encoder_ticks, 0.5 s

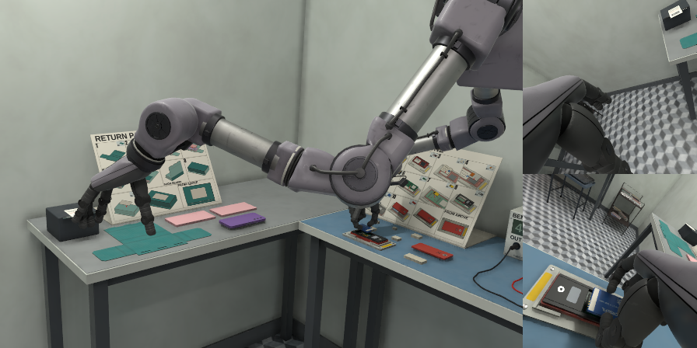R joints -16 35 85 76 -56 -72, 293 -405 31, -6 5 -100, 63 78 0, 17, tips 15 24 109, 23 66 110, 5 45 62, -12 42 56, -28 40 51. L joints 22 23 86 23 -72 -2, 592 425 266, 0 0 -100, -100 0 0, 96, tips 15 12 123, 26 -105 124, 5 -106 125, -16 -106 122, -40 -102 103. Torso joints 730. Base. Camera 45 1195 607, 34 -91 -25, -93 -36 4
1860,2452,3010,2912,1414,1229,17,15,24,109,23,66,110,5,45,62,-12,42,56,-28,40,51,2301,2309,3027,2313,1233,2030,96,15,12,123,26,-105,124,5,-106,125,-16,-106,122,-40,-102,103,730,0,0,2048

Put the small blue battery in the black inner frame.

1876,2442,2988,2912,1395,1212,1,16,28,107,23,61,108,5,45,62,-12,43,56,-27,40,52,2301,2309,3027,2313,1234,2030,96,15,12,123,26,-105,124,5,-106,125,-16,-106,122,-40,-102,103,730,0,0,2048
